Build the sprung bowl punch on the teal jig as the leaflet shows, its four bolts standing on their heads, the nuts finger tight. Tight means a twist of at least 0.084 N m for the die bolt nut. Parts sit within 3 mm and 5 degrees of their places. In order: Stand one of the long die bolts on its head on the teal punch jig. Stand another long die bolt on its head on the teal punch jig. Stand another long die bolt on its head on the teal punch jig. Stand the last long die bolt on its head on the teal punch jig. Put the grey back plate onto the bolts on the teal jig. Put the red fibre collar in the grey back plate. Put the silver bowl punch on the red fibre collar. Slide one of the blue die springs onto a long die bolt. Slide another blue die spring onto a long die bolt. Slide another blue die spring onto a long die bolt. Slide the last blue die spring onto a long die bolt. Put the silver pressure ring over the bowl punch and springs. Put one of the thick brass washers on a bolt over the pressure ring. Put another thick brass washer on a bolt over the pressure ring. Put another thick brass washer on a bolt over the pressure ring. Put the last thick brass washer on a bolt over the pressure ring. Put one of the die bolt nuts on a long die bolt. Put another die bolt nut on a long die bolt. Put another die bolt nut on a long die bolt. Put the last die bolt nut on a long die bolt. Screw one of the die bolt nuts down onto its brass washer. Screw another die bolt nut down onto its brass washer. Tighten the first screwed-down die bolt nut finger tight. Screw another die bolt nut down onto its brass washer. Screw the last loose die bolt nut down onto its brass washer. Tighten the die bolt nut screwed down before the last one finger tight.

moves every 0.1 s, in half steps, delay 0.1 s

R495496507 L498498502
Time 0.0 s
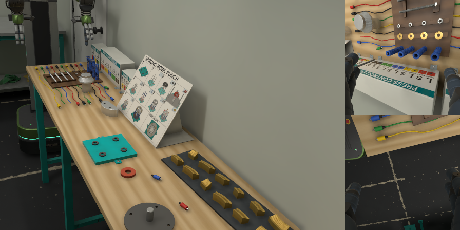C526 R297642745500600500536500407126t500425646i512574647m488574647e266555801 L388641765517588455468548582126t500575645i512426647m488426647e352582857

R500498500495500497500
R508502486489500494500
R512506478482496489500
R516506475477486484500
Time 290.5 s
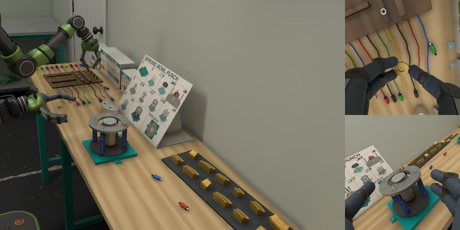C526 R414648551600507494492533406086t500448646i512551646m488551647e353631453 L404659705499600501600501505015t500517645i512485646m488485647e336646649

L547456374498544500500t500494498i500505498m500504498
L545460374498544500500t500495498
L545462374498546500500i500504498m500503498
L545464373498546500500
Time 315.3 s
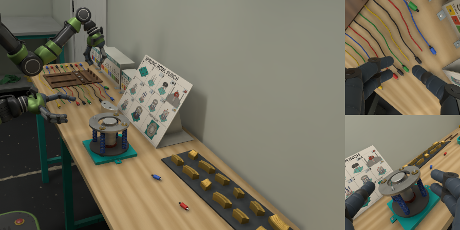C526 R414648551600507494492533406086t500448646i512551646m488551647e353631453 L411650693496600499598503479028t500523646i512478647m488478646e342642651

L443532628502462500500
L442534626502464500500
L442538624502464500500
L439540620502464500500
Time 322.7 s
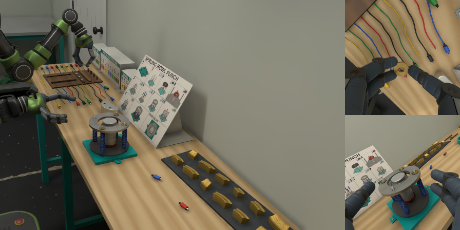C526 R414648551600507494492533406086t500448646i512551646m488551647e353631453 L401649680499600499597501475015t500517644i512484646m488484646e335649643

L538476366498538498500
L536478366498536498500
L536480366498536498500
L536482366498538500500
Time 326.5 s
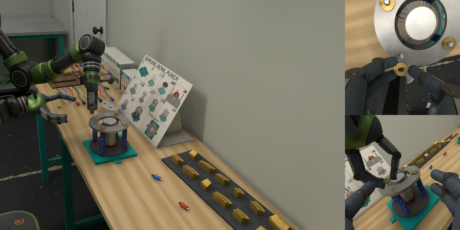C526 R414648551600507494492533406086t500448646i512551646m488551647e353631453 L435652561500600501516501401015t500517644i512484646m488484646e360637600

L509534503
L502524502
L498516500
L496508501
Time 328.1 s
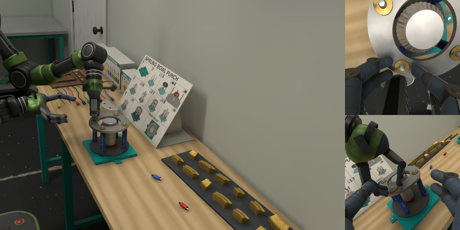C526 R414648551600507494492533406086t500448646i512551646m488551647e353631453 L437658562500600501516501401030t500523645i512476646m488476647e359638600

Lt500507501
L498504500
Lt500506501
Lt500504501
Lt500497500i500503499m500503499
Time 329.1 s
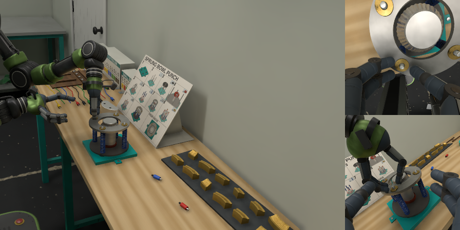C526 R413648552600503498497527404086t500448646i512551646m488551647e356630453 L437654562500600501516501401020t500518643i512481645m488482645e361637600

R472516525468478477500 L496444501
R479514518477484484500
hold
hold
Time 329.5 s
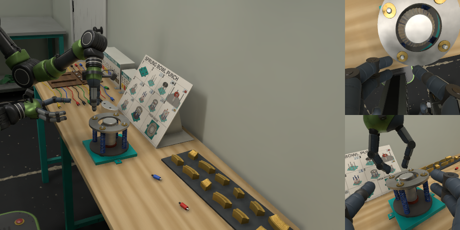C526 R410650556599492509510511401086t500448646i512551646m488551647e359629452 L437646562500600501516501401030t500524645i512477646m488477646e363634599

hold
R493500505495496495500
R487504508488492492500
R482512513480488487500
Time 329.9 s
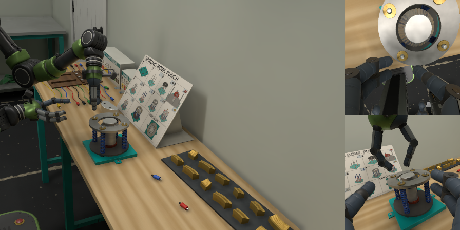C526 R409650556599490511512509401086t500448646i512551646m488551647e359629451 L437646562500600501516501401030t500524645i512477646m488477646e363634599

R480520516475484484500
R482522515477486484500
R484520513482488487500
hold
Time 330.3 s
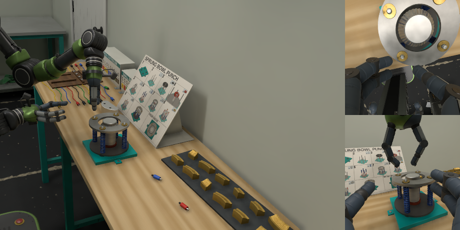C526 R407653559597484520520494402086t500448646i512551646m488551647e358628451 L437646562500600501516501401030t500524645i512477646m488477646e363634599

R493506505
hold
hold
hold
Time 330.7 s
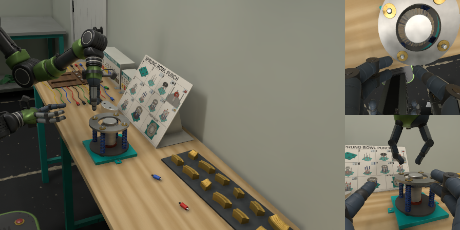C526 R406655560596483523522491403086t500448646i512551646m488551647e358628451 L437646562500600501516501401030t500524645i512477646m488477646e363634599

hold
hold
hold
R496498503
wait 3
R496498501 B500499500
B499491501
B498479502
B498468503
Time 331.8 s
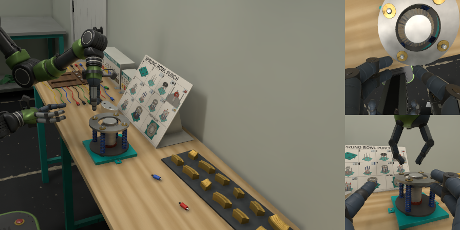C526 R406654559596483523522490403086t500448646i512551646m488551647e360628448 L437646561500600501516501401030t500524645i512477646m488477646e364634596

B498466504
B498474503
hold
hold
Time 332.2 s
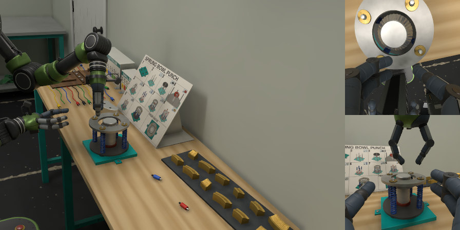C526 R413655546596483524523492403086t500448646i512551646m488551647e365628438 L444646548499600502517502401031t500524645i512477646m488477646e369634586

hold
hold
hold
hold
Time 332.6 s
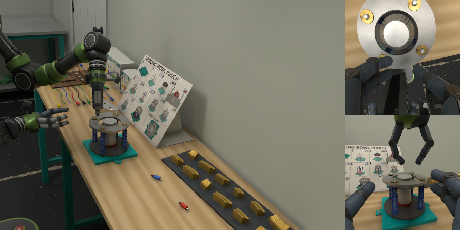C526 R411654550595483524523490403086t500448646i512551646m488551647e365628439 L442646552500600501517501401031t500524645i512476646m488477646e368634587

hold
hold
hold
hold
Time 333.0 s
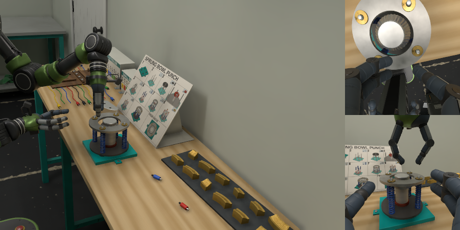C526 R412655548595483524523491403086t500448646i512551646m488551647e365628439 L443646550500600502517502401031t500524645i512476646m488477646e368634587

hold
hold
L489490520500492500500t500499500i500501500m500501500
L482482546500482502500t500495500i500504500m500505500
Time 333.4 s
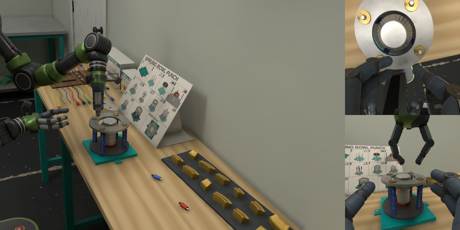C526 R411655548595483524523491403086t500448646i512551646m488551647e365628439 L442646551500600501517501401031t500524645i512477646m488477646e368635587

L473478582500470502500
L470478609500464502500t500495500i500504500m500505500
L469482625502458502500t500496500i500504500m500504500
L470486633503456504500i500504500
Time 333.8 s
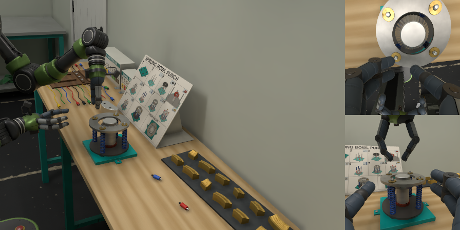C526 R411655548595483524523491403086t500448646i512551646m488551647e365628439 L439643564499600501534501406021t500519645i512481646m488482646e365639594

L470492633503456504500t500497499i500501500
L469494635503458504500t500499500i500502500
L467498636503458504500
L467500636503458504500
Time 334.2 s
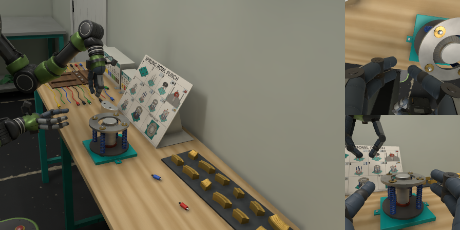C526 R411655548595483524523491403086t500448646i512551646m488551647e365628439 L434641587497600502556503417016t500516645i512483646m488484646e361642604

L464504634501458504500t500501500
L464506634500460502500
L462510632502460502500
L462512632502462502500
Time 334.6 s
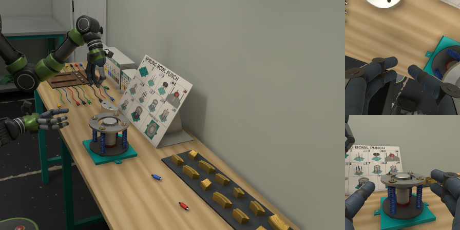C526 R411655548595483524523491403086t500448646i512551646m488551647e365628439 L429642610495600500575504434016t500517645i512484646m488484646e356645613

L460514631503462504500
L460516633502462502500
L458518631502462502500
L456522631502462502500
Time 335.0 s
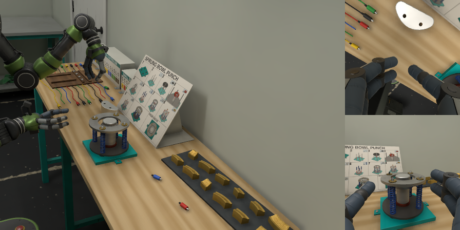C526 R411655548595483524523491403086t500448646i512551646m488551647e365628439 L422645633493600500588506453016t500517645i512484646m488484646e350647620

L455524629503462504500
L455526627503462504500
L455528627502464502500
L453530626502464502500
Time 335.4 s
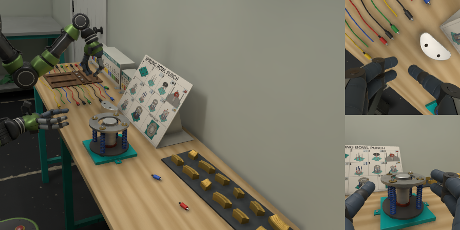C526 R411655548595483524523491403086t500448646i512551646m488551647e365628439 L415649655492600499596508474016t500517645i512484646m488484646e345647627

L451532626502464502500
L450534624502464502500
L450536624502464502500
L450538622502464502500
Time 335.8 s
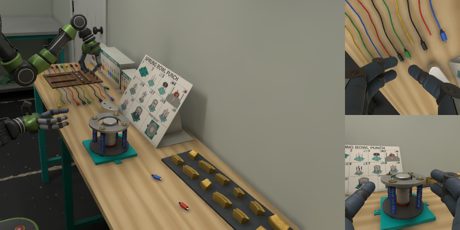C526 R411655548595483524523491403086t500448646i512551646m488551647e365628439 L407655676491600497599509495016t500517645i512484646m488484646e341647634

L450540620502464502500
L448542621502464502500
L447546619502466502500
L447548617505466503500
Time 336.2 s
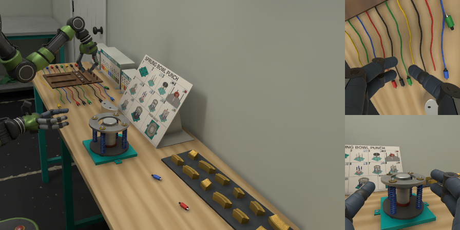C526 R411655548595483524523491403086t500448646i512551646m488551647e365628439 L399662697491599496598510516016t500517645i512484646m488484646e338646640

L447552615505466503500
L449552614504466501500
L452556610502466502500
L458556601502470502500
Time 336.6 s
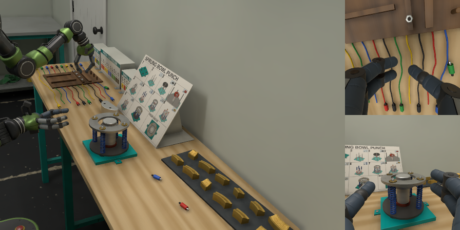C526 R411654548595483524523491403086t500448646i512551646m488551647e365628439 L390671717490599495593511535016t500517645i512484646m488484646e335643647

L472554576502476502500
L484548547
L494532521502494500500
hold
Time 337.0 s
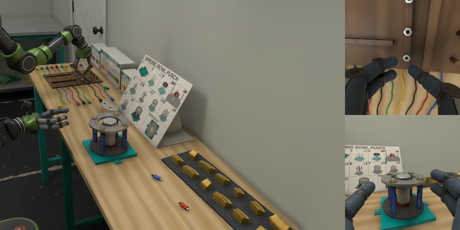C526 R411654549595483524523491403086t500448646i512551646m488551647e365628439 L386680730490599494587512547016t500517645i512484646m488484646e335641652

hold
hold
hold
hold
L500498498
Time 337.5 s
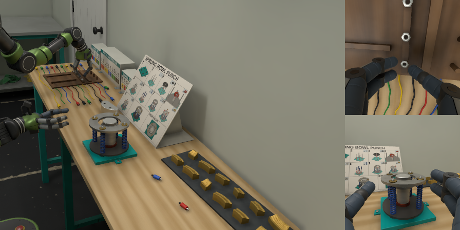C526 R411654548595483524523491403086t500448646i512551646m488551647e365628439 L386681730490599494587512548016t500517645i512484646m488484646e335641651

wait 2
L501512496500498500500
L503526495
L503534495
L502530498502500500500
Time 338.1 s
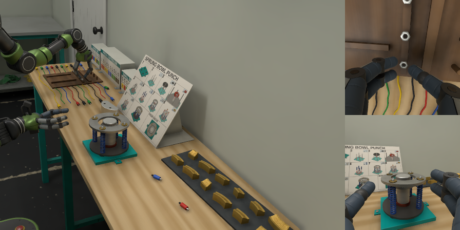C526 R411654548595483524523491403086t500448646i512551646m488551647e365628439 L386685730490599494587512548016t500517645i512484646m488484646e335641651

L500520498
hold
hold
hold
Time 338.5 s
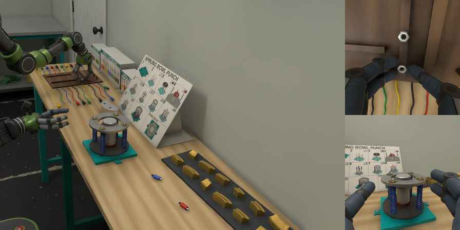C526 R411654548595483524523491403086t500448646i512551646m488551647e365628439 L387687730490599495587511548016t500517645i512484646m488484646e334642650

Lt500497500i500503500m500504500
Lt500496500i500504500
Lt500496500m500505500
Lt500496500i500504500m500505500
Lt500496500i500504500m500505500
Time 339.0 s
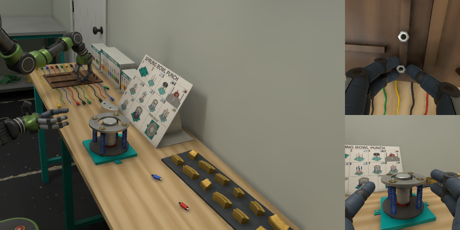C526 R411654548595483524523491403086t500448646i512551646m488551647e365628439 L387687730490599495587511548008t500513645i512488646m488489647e334642650

Lt500499500i500499500m500501500
Lt500496498i500502499m500503498
Lt500492496i500506497m500506497
Lt500490495i500508496m500508496
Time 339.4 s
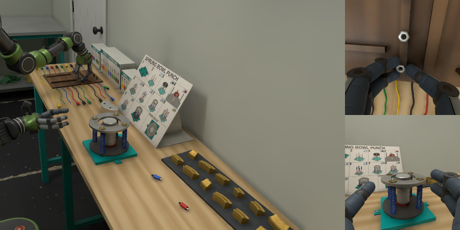C526 R411655548595483524523491403086t500448646i512551646m488551647e365628439 L387687730490599495587511548006t500512645i512488646m488490646e334642650

Lt500492496i500508497
Lt500496499i500505499m500506498
Lt500496499i500505499m500506498
Lt500495498i500506498m500507498
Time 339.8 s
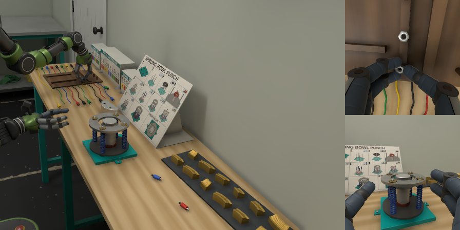C526 R411654548595483524523491403086t500448646i512551646m488551647e365628439 L387687730490599495587511548002t500510644i512490646m488491646e334642650

Lt500493498
hold
L500488498
L500466498
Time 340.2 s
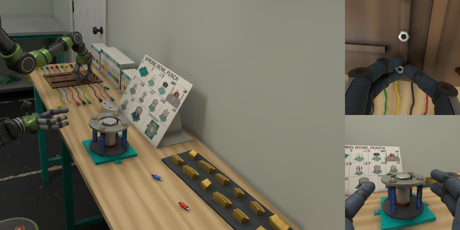C526 R411655548595483524523491403086t500448646i512551646m488551647e365628439 L387687730490599495587511548001t500509644i512490646m488492646e334642650

L507442483500502500500t500493497i500507498m500507497
L520424454500508500500
L533422421500514500500
L542426399500518500500
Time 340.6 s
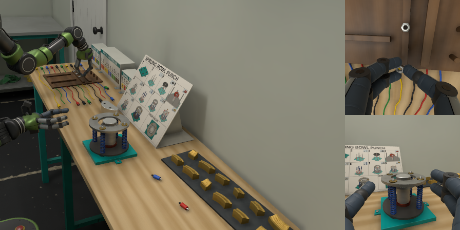C526 R411654549595483524523491403086t500448646i512551646m488551647e365628439 L389676724490599496589511545001t500509644i512491646m488492646e335643648

L548432388498520500500
L551438384498522500500
L551442384498522500500
L551446382498522500500
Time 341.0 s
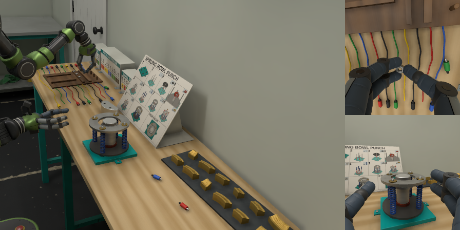C526 R411654548595483524523491403086t500448646i512551646m488551647e365628439 L398665705489599497593511534001t500509644i512491646m488492646e338645641

L551448382498522500500
L552452379498522500500
L552454379498522500500
L552456379498522500500
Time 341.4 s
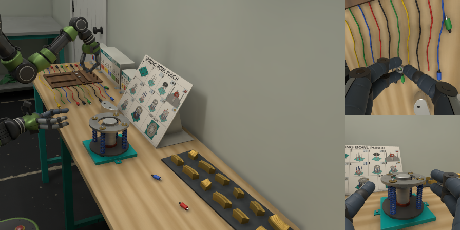C526 R411654548595483524523491403086t500448646i512551646m488551647e365628439 L407657684489599498597511521001t500509644i512491646m488492646e342647634

L552458379500522500500
L552462379500524500500i500508497
L554464377498524498500
L554466377498524498500
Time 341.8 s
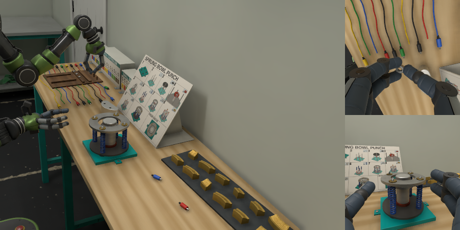C526 R411655548595483524523491403086t500448646i512551646m488551647e365628439 L416650664489599500599511508001t500509644i512491646m488492646e347646628

L554470375498522500500
L554472375498522500500
L554476375498522500500
L554478377498524500500
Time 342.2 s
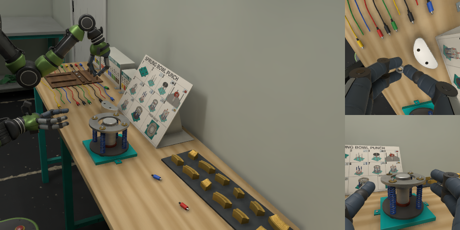C526 R411655548595483524523491403086t500448646i512551646m488551647e365628439 L426645642488599501599512494001t500509644i512491646m488492646e354645621

L554482375500524498500
L554484375500524498500
L554488375500524498500
L554490375498524500500
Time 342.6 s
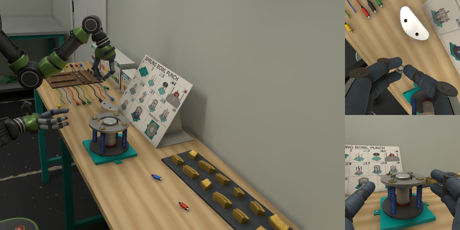C526 R411655548595483524523491403086t500448646i512551646m488551647e365628439 L436643621489599503597512480001t500509644i512491646m488492646e360642612

L554492375498524500500
L553496373498524500500
L553498373500524498500
L553502373500524498500
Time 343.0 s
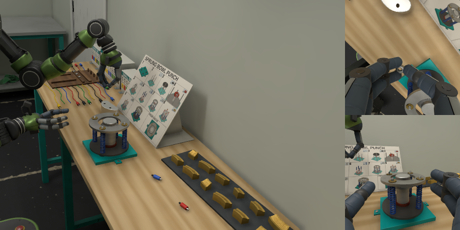C526 R411655548595483524523491403086t500448646i512551646m488551647e365628439 L445642599489599504593512466001t500509644i512491646m488492646e367638603

L554506375500522498500
L554508377498522498500
L552512377498522498500
L552516375498524498500
